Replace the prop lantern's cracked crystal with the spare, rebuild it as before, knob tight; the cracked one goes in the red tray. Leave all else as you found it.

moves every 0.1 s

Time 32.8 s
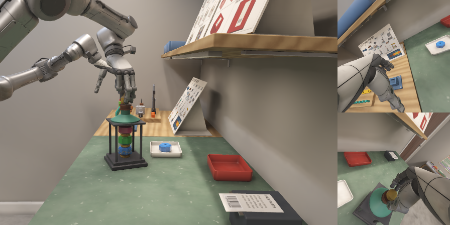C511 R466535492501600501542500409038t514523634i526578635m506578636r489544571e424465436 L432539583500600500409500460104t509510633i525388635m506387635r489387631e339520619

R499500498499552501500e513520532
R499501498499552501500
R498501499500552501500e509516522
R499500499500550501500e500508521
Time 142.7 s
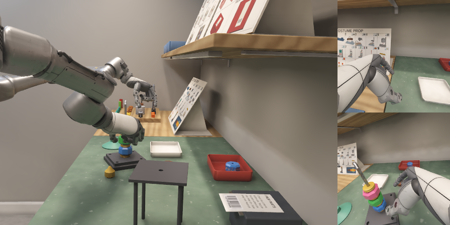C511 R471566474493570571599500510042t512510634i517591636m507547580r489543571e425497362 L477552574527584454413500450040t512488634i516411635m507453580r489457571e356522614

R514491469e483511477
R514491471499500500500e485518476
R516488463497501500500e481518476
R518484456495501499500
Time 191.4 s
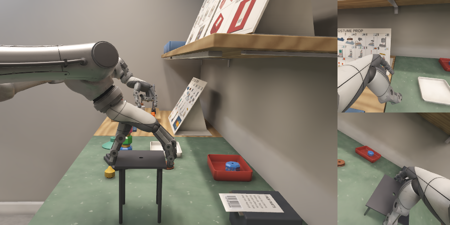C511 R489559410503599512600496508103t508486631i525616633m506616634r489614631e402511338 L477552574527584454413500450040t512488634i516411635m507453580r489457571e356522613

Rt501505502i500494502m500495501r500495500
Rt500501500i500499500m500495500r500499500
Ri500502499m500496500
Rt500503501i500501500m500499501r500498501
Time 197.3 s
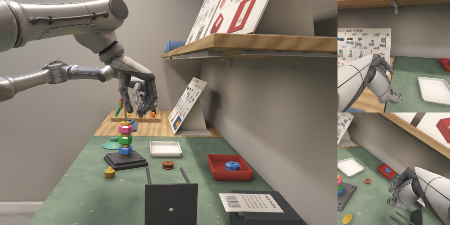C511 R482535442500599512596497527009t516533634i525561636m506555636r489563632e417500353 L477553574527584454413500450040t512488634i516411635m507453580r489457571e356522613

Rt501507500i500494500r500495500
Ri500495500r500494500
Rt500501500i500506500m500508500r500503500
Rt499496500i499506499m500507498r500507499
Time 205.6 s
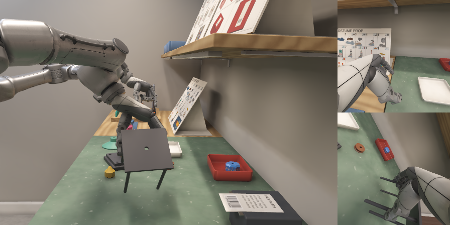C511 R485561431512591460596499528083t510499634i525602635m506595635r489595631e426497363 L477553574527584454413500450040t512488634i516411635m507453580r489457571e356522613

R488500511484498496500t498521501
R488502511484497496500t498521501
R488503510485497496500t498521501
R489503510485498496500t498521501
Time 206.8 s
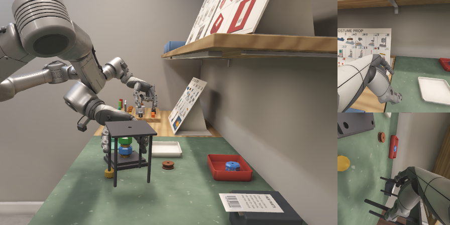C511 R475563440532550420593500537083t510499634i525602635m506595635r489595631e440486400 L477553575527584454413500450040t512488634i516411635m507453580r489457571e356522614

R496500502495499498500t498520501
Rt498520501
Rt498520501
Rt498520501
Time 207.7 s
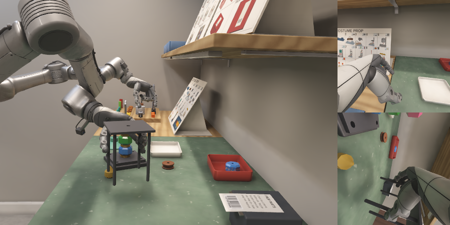C511 R474563440534546418593500538083t510499634i525602635m506595635r489595631e440485403 L477553575527584454413500450040t512488634i516411635m507453580r489457571e356522614

Rt497520501
Rt497520501
Rt497520501
R495497501t497520501
R487492504499499500500t497520500e494488511
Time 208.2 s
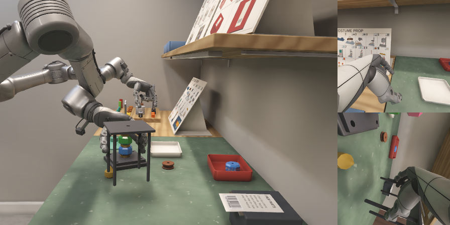C511 R474563440534546418593500538083t510499634i525602635m506595635r489595631e440485404 L477553575527584454413500450040t512488634i516411635m507453580r489457571e356522614

R478486507t497520500e489480517
R470481510499498499500t497520500e485474520
R466479514499497499500t497520501e480469526
R465480517499497500500t496520501i499486501e476468532
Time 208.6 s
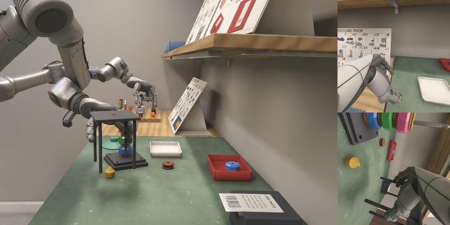C511 R462556444538544419591499542083t510500634i525602635m506595635r489595631e433474412 L477552575527584454413500450040t512488634i516411635m507453580r489457571e356522614

R466482521500498500500t496520501e476472535
R469486527500499500500t496520501e477476541
R473490531499499500500t496520500e481484543
R476494535t496520500i499487501e481488546
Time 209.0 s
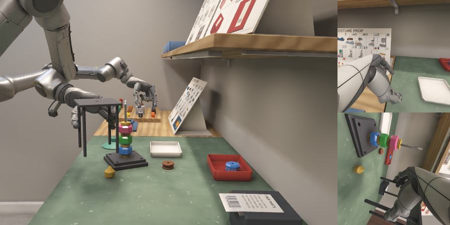C511 R450550453540544419590499544083t510499634i525602635m506595635r489595631e422463428 L477552575527584454413500450040t512488634i516411635m507453580r489457571e356522613

R479497537500499500500t496520500r500498500e480490546
R481498538t496520501e484496543
R483499539t496520501r500497500e489502539
R484500539500499500500t496520501
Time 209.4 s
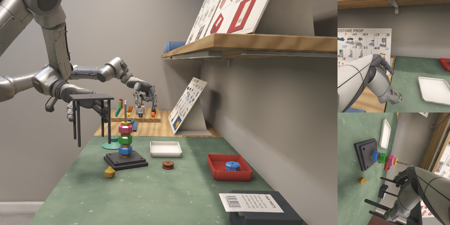C511 R440549471541543420589499545083t510499634i525602635m506595635r489595631e414461446 L477553575527584454413500450040t512488634i516411635m507453580r489457571e356522613

R488500537t496520500
R496500533t495520500e494506526
R506499528t495520500e488502522
R515499522501499500500t495520500m501497500e491501516
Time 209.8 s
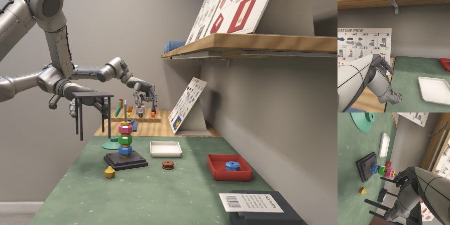C511 R438549486541542420589499545083t510500634i525602635m506595635r489595631e409463459 L477553575527584454413500450040t512488634i516411635m507453580r489457571e356522613

R521499517t495520501e501505509
R525500514t495520501
R527500512t495520500
R527499511t495520500
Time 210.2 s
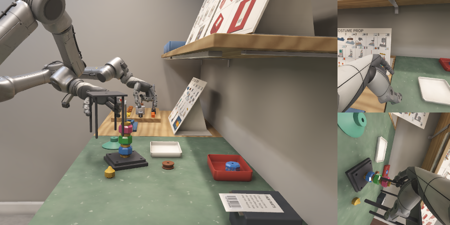C511 R448549494542543420589499546083t510499634i525602635m507595635r489595631e410465462 L477553575527584454414500450040t512488634i516411635m507453580r489457571e356522613

R526499511t495520500
R525498511t495520500
R522499509t495520500
R515499505t495520500r501497500
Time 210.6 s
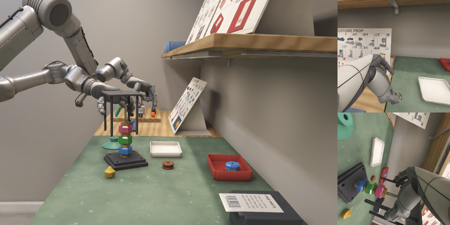C511 R459549500542543420589499546083t510500633i525602635m507595635r489595631e414469463 L477553575527584454414500450040t512488634i516411635m507453580r489457571e356522613

R508499502t495520500i500487501
R503499500t495520500
Rt495520500
Rt495520501
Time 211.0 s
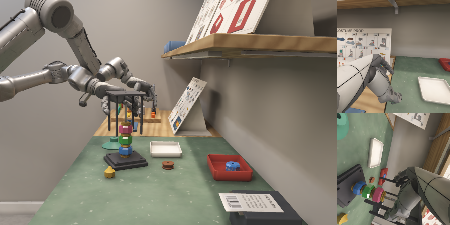C511 R461549501542543420589499546082t510500633i526602635m507595635r490595631e415469463 L477553575527584454413500450040t512488634i516411635m507453580r489457571e356522613

Rt495520501
Rt495520501
Rt495520500i498487501
R499501499t495520500
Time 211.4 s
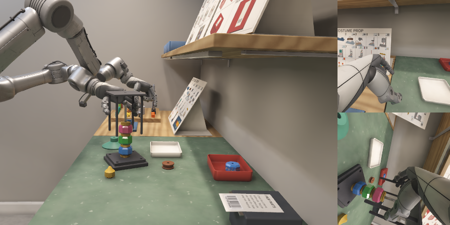C511 R461549501542543420589499547083t510499634i526602635m507595635r490595631e415469463 L477553575527584454413500450040t512488634i516411635m507453580r489457571e356522613

R500506499t495520500
R500509499t495520500
R500509499500499500500t495520500i499487501
R500507498t495520500
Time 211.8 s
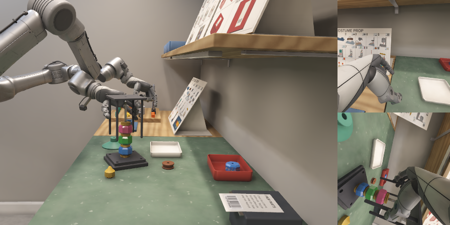C511 R461553501543543421588499547082t510500633i525602635m507595635r490595631e416471465 L477553575527584454413500450040t512488634i516411635m507453580r489457571e356522613

R499506498t495520501
R499506499501500500500t495520501
R499505499t495520501
R500503499t495520500
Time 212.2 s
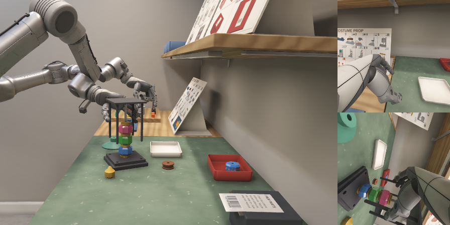C511 R461556501543544421588499547083t510499634i526602635m507595635r490595631e417473465 L477553575527584454413500450040t512488634i516411635m507453580r489457571e356522613

R500501499t495520500
R499500498t495520500
Rt495520500
R499499499t495520500r499497501
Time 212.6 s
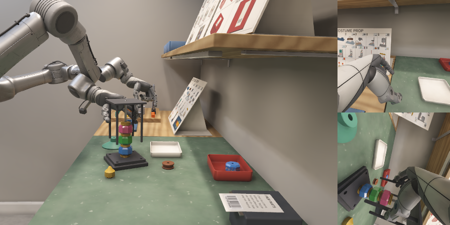C511 R461556501543544421588499547083t510499633i526602635m507595635r490595631e417473466 L477553575527584454413500450040t512488634i516411635m507453580r489457571e356522613

Rt495520501
Rt495520501m499498500
R500503499t495520501r500496500
R500510498t496520500
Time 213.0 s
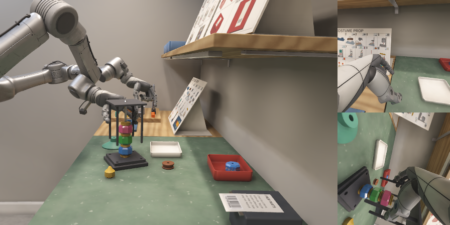C511 R461557501543544421588499547083t510499634i525602635m506595635r489595632e417473466 L477553575527584454413500450040t512488634i516411635m507453580r489457571e356522613

R499517498t495520500
R499520499t495520500
R500520499t495520500
R500519499t495520500
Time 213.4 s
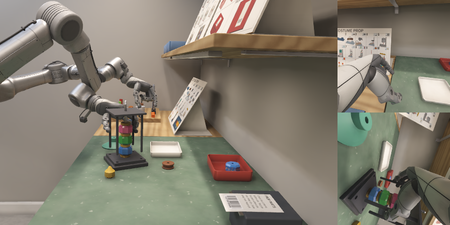C511 R461566501543544421588499547083t510499633i525602635m506595635r489595632e419478470 L477553575527584454414500450040t512488634i516411635m507453580r489457571e356522613

R499517499t495520500
R499511499t495520500
R499507498t495520500
R499506498t495520500
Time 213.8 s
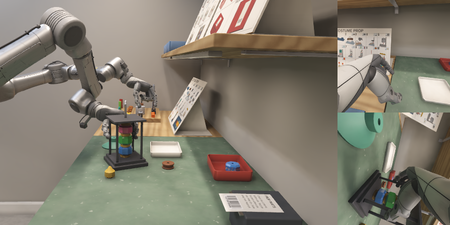C511 R461571501543544421588499547083t510500633i525602635m506595635r489595632e421482472 L477553575527584454413500450040t512488634i516411635m507453580r489457571e356522613

R499505499t495520500
R499505499t495520500
R500503499t495520500
R500501499t495519500m501497499
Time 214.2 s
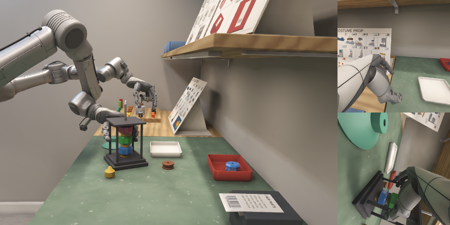C511 R461573501543544421588499547082t510500633i525602635m506595635r489595632e421483473 L477553575527584454413500450040t512488634i516411635m507453580r489457571e356522613

Rt495519500
Rt495520501
Rt495520501m500498500
Rt495520501
Rt495520500
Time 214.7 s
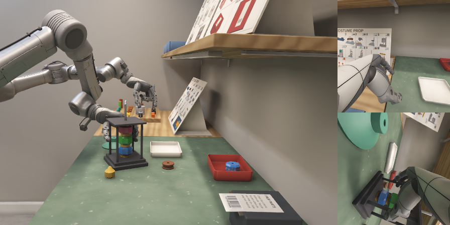C511 R461573501543544421588499547083t510499634i525602635m507595635r489595631e421483473 L477553575527584454413500450040t512488634i516411635m507453580r489457571e356522613

Rt497511501i499493501m500499500r500498500
Rt500501500i500499500r500499500
Rt500499500i500501500m500501500r500501500
hold
Rt500500501i500501500m500502500r500501500
Ri500501500r500501500
Rt499497500i500504500m500505500r500505500
Rt499494499i500505500m500511500r500512500
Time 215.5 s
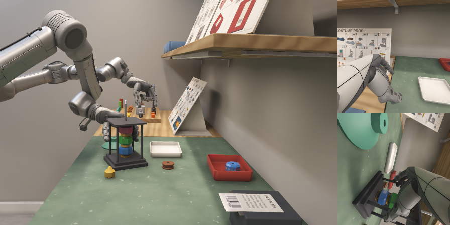C511 R461573501543544421588499547090t510495634i526605635m507598635r489598631e421483473 L477553575527584454413500450040t512488634i516411635m507453580r489457571e356522613

Rt499490498i500509499m500515500r500515500
Rt499490496i499510496m500515498r500515498
Rt499491495i499511495m500513496r500513496
Rt500496497i499507496
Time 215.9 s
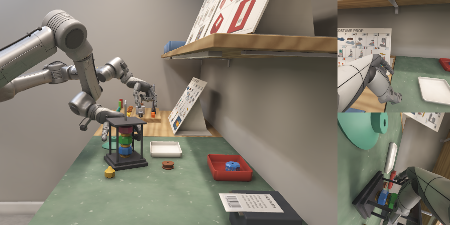C511 R461573501543544421588499547103t508484630i525615634m507616633r489616630e421483473 L477553575527584454413500450040t512488634i516411635m507453580r489457571e356522613

Rt500499499i500504497
Ri501503497
Ri501503498
hold
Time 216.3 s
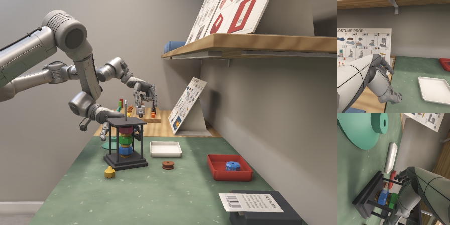C511 R461573501543544421588499547103t508483629i525618632m507620631r489620628e421483473 L477553575527584454413500450040t512488634i516411635m507453580r489457571e356522613

Ri500501499
hold
hold
R495496507t500498499i500502499m500501499r500501499
R490492517
